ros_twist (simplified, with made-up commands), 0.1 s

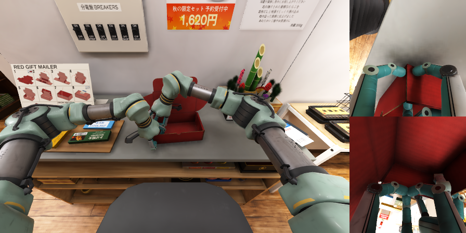R 535 101 67, 1 43 -90, -99 11 4, 0, tips 0 -8 129, 4 4 129, -9 2 130. L 464 90 16, 13 -18 -97, 41 91 -11, 18, tips 0 20 130, 13 -6 129, -15 -8 130. Base. Head 0 42. Camera 106 0 498, 74 0 -67, 0 -100 0

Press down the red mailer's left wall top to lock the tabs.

right_twist: {linear: {x: 0.001, y: 0.005, z: 0.029}, angular: {x: 0.00, y: 0.00, z: 0.00}}
right_gripper: {position: 0.000}
right_thumb: {thumb_x: 0.000, thumb_y: 0.000, thumb_z: 0.000}
right_index: {index_x: 0.000, index_y: 0.000, index_z: 0.000}
right_middle: {middle_x: 0.000, middle_y: 0.000, middle_z: 0.000}
left_twist: {linear: {x: -0.017, y: 0.007, z: 0.035}, angular: {x: 0.00, y: 0.00, z: 0.00}}
left_gripper: {position: 0.017}
left_thumb: {thumb_x: 0.000, thumb_y: 0.000, thumb_z: 0.000}
left_index: {index_x: 0.000, index_y: 0.000, index_z: 0.000}
left_middle: {middle_x: 0.000, middle_y: 0.000, middle_z: 0.000}
cmd_vel: {linear: {x: 0.000, y: 0.000}, angular: {z: 0.00}}
head: {pan: 0.00, tilt: 0.00}
